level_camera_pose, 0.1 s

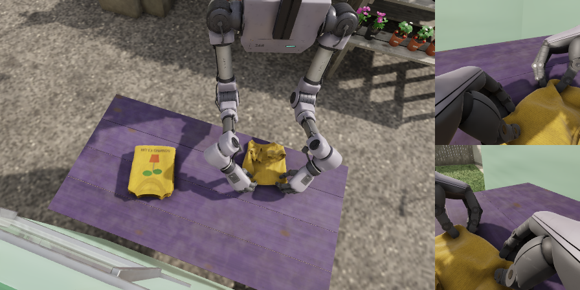R 159 1109 339, 53 83 19, 38 -2 -93, 16, tips 16 30 125, 22 61 125, 5 61 125, -12 57 122, -32 66 110. L 279 1110 337, -52 83 22, 43 3 90, 17, tips 15 -30 125, 22 -63 125, 5 -61 125, -12 -58 121, -31 -61 109. Base. Camera 1138, 1 91 41, 100 -1 0
R540777335553583519538498407016t500500500i500500500m500500500r500500500l500500500 L570777334448583522543503590017t500500500i500500500m500500500r500500500l500500500 B500500500

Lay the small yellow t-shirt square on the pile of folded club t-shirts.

R540777335553583519538498407007t499506500i500495500m500495500r500495500l501494500 L570777334448583522543503590008t500494500i500504500m500505500r500505500l501505500
